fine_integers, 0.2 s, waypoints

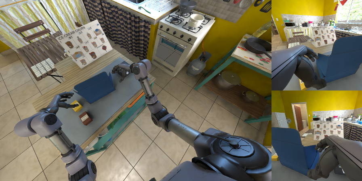R 628 -122 195, 5 64 -77, 98 12 17, 70, tips 15 4 124, 24 89 125, 5 89 125, -15 89 122, -36 86 109. L 604 193 192, 14 -58 -80, -99 -11 -9, 70, tips 15 -4 124, 24 -89 125, 5 -90 125, -15 -89 122, -37 -88 109. Base. Camera 215 -33 725, 41 -24 -88, -51 -86 0
62766,-12249,19477,-16858,-20188,-7836,6997,1507,410,12438,2431,8873,12531,500,8942,12507,-1456,8917,12160,-3628,8622,10945,60391,19316,19225,19811,-18248,7360,7041,1529,-400,12433,2436,-8929,12550,500,-8954,12524,-1455,-8904,12161,-3676,-8847,10925,0,0,0

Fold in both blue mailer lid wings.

62613,-11763,18588,-17634,-18299,-8740,7002,1486,380,12443,2429,8892,12530,500,8973,12508,-1450,8937,12160,-3658,8612,10947,60510,18687,18286,20878,-16316,8075,7103,1474,-331,12450,2452,-8945,12549,500,-8972,12526,-1457,-8922,12161,-3664,-8891,10935,-2,18,0
